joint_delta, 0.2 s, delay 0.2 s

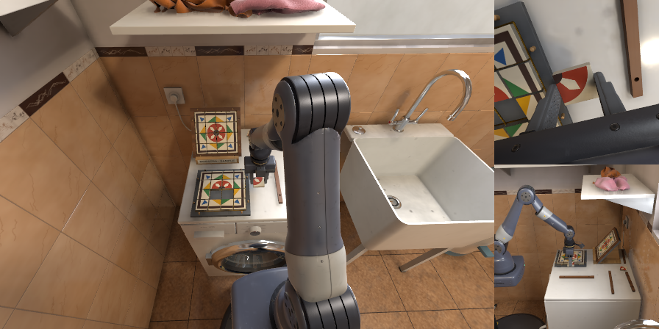R joints -6 41 92 -1 48 10, 501 44 64, 0 -1 -100, -7 -100 1, 44. Torso joints 538. Base. Camera 19 145 711, 66 -7 -75, -11 -99 0

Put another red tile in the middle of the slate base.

R355507488506505640495 B500500500
